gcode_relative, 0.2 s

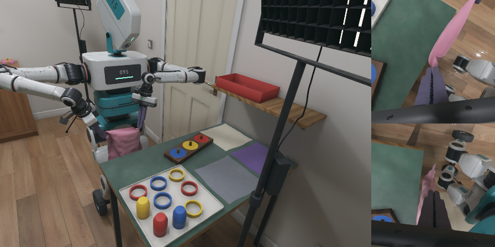R 319 -194 143, -14 42 -90, -99 -7 13, 2. L 315 8 142, 11 -26 -96, -78 -62 8, 3. Base. Camera 1251 -425 723, -69 55 -48, 59 80 8

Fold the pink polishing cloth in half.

T1 G91 G1 X9.4 Y-0.2 Z-18.7 A0.0 B0.0 C0.0 S1.2
T2 G91 G1 X8.8 Y0.6 Z-18.6 A-0.2 B0.7 C-0.5 S5.0
